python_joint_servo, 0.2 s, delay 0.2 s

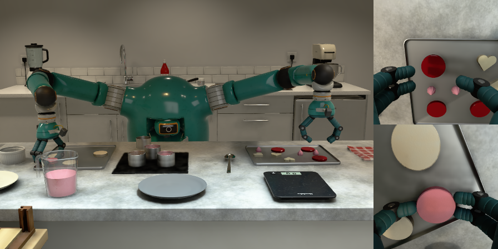R joints 131 87 -104 89 109 -83 51, 544 -379 9, 1 0 -100, 91 -42 0, 46, tips 0 -33 130, 12 30 130, -12 31 131. L joints 132 95 -102 64 -73 96 -96, 517 566 73, 1 0 -100, -2 -100 0, 54, tips 0 36 133, 12 -35 134, -12 -35 134. Torso joints 374. Base. Camera 2003 127 448, -98 -2 -21, -2 100 -1
right.servo_j([2.288, 1.514, -1.812, 1.561, 1.899, -1.445, 0.892])
right.gripper.move(0.046)
right.move_thumb(0.000, -0.033, 0.130)
right.move_index(0.012, 0.030, 0.130)
right.move_middle(-0.012, 0.031, 0.131)
left.servo_j([2.301, 1.658, -1.777, 1.113, -1.281, 1.669, -1.684])
left.gripper.move(0.054)
left.move_thumb(0.000, 0.036, 0.133)
left.move_index(0.012, -0.035, 0.134)
left.move_middle(-0.012, -0.035, 0.134)
torso.move(0.374)
base.move(0.000, 0.000, 0.000)

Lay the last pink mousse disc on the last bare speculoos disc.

right.servo_j([2.386, 1.461, -1.795, 1.548, 1.941, -1.538, 0.957])
right.gripper.move(0.043)
right.move_thumb(0.000, -0.031, 0.129)
right.move_index(0.012, 0.029, 0.130)
right.move_middle(-0.012, 0.030, 0.131)
left.servo_j([2.295, 1.657, -1.780, 1.113, -1.278, 1.663, -1.685])
left.move_thumb(0.000, 0.036, 0.134)
torso.move(0.375)
